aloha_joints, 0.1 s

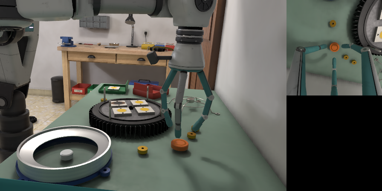R joints 110 50 -98 83 97 -93 -43, 681 -381 63, 0 0 -100, 27 96 0, 58, tips 0 -35 199, 31 18 200, -31 18 199. Torso joints 254. Base. Camera 612 -910 294, -5 96 -28, 100 7 4
[1.913, 0.881, -1.703, 1.442, 1.694, -1.620, -0.743, 0.33, 0.000, -0.035, 0.199, 0.031, 0.018, 0.200, -0.031, 0.018, 0.199, 0.254, 0.000, 0.000, 0.000]

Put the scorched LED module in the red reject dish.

[2.012, 0.894, -1.699, 1.529, 1.755, -1.696, -0.425, 0.38, 0.000, -0.040, 0.199, 0.035, 0.020, 0.200, -0.034, 0.020, 0.199, 0.254, 0.000, 0.000, 0.000]
